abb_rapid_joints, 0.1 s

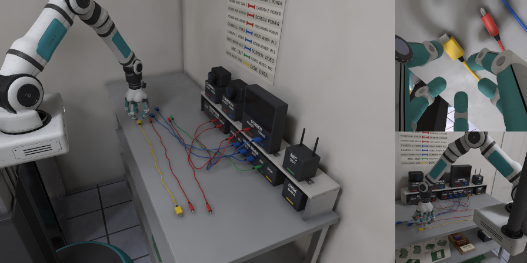R joints -39 45 100 1 34 130, 478 346 63, 0 1 -100, -3 -100 -1, 53, tips 0 -44 147, 24 -8 148, 17 24 147, -17 24 147, -25 -8 148. Torso joints 790. Base. Camera 239 -921 755, 34 77 -53, 91 -41 0
MoveAbsJ [-39.3,45.3,100.4,1.1,33.8,130.3], vmax, fine, tool0;
g_MoveTo 52.8;
Set_thumb [0.0,-44.3,146.9];
Set_index [24.3,-7.9,147.9];
Set_middle [17.0,23.7,146.7];
Set_ring [-17.5,24.0,146.6];
Set_little [-25.5,-8.2,148.0];
Set_torso [790.4];
Set_base [0.0,0.0,0.0];

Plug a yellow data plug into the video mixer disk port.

g_MoveTo 52.0;
Set_thumb [0.0,-44.4,146.9];
Set_index [19.4,-6.4,147.3];
Set_middle [16.5,23.5,146.6];
Set_ring [-17.1,23.3,146.4];
Set_little [-19.0,-6.3,146.6];
Set_base [0.0,-0.2,0.0];
